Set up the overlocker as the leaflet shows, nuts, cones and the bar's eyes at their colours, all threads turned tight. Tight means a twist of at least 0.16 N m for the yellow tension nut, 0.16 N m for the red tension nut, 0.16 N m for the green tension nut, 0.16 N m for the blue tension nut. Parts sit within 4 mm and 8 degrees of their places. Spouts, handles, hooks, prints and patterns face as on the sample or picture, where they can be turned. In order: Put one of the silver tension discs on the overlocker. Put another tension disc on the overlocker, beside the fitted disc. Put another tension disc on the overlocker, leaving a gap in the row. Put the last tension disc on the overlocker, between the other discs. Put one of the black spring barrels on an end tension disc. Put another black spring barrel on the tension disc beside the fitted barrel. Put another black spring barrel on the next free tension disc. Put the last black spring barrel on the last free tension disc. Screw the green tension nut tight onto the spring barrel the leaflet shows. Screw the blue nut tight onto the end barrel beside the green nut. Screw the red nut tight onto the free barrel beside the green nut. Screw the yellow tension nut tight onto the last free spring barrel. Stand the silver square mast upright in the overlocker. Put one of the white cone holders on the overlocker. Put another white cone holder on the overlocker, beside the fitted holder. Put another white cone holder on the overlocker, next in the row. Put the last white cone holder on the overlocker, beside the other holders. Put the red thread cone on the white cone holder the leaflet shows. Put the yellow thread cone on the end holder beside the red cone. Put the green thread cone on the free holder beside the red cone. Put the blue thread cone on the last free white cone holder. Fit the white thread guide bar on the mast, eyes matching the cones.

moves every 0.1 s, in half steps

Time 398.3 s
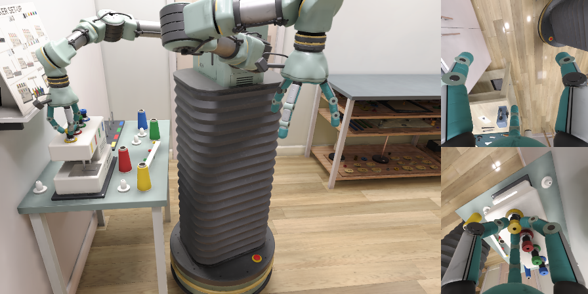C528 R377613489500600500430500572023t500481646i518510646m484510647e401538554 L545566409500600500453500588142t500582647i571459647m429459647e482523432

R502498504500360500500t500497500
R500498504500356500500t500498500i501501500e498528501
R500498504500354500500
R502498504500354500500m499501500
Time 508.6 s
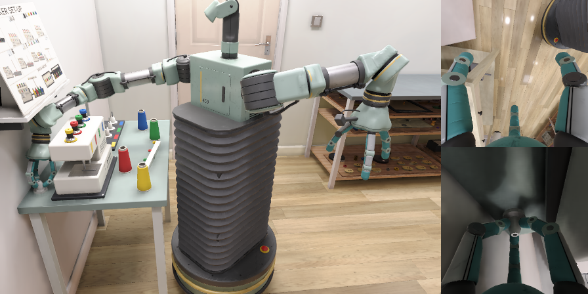C528 R340669488496591459576476439017t500484646i515508646m485508646e380600571 L595599428500600500427500568142t500582647i571459647m429459647e528556428

Ri488494494
Rt500509496m511494494
hold
R502492502498502500500
R500486504494504498500
R500480506490506496500
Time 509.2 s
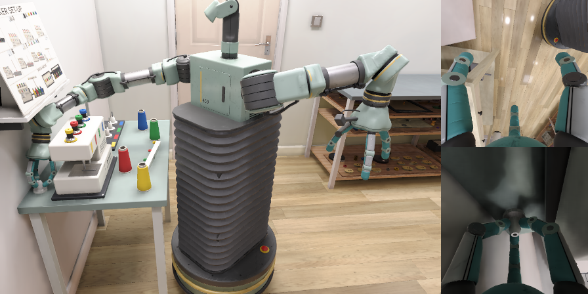C528 R340668488496591459575476439017t500484646i515508646m486508645e380599571 L595599428500600500427500568142t500582647i571459647m429459647e528556428

R500478508486508495500
R500478510484510493500
R498478510482512493500i488493494
R500478510480512493500e496500532
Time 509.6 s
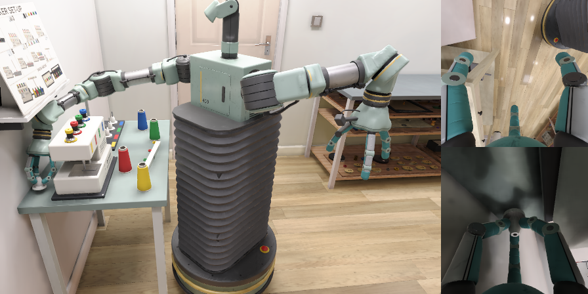C528 R340665489496587451571468437017t500484646i515508646m486508645e379599577 L595599428500600500427500568142t500582647i571459647m429459647e528556428

R500478510480512493500
R500480510482512493500
R500480510484510493500
R502484506488504493500
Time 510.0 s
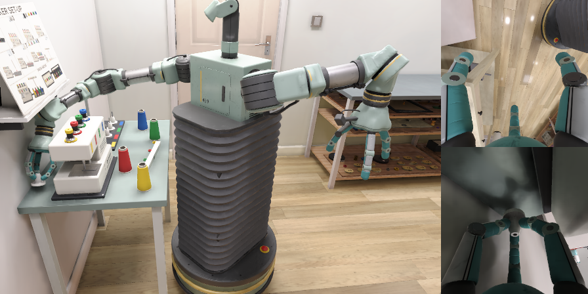C528 R339662490496582443565459436017t500484646i515508646m486508645e378599583 L595599428500600500427500568142t500582647i571459647m429459647e528556428

R506486504490496494500
R506490506490490496500
R503492516488488501500
R499490530484490507500
